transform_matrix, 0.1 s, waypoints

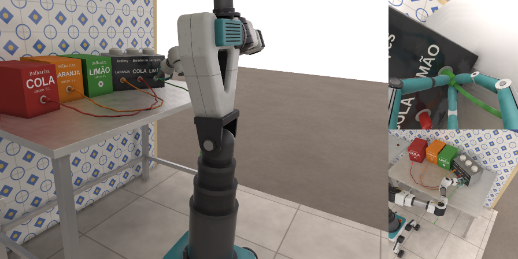R 668 -616 884, 72 -45 -53, -45 28 -85, 9, tips 0 -13 198, 10 4 199, -8 4 199. Base. Camera -330 768 1178, 45 -83 -33, -87 -49 4
matrix: -0.529 -0.452 0.718 0.668 -0.849 0.285 -0.446 -0.616 -0.003 -0.845 -0.534 0.884; gripper: 0.009; thumb: 0.000 -0.013 0.198; index: 0.010 0.004 0.199; middle: -0.008 0.004 0.199
base: 0.000 0.000 0.000

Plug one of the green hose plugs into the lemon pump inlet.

matrix: -0.530 -0.453 0.717 0.667 -0.848 0.286 -0.446 -0.616 -0.003 -0.845 -0.535 0.885; gripper: 0.000; thumb: 0.000 -0.007 0.196; index: -0.003 -0.001 0.193; middle: 0.004 -0.002 0.194
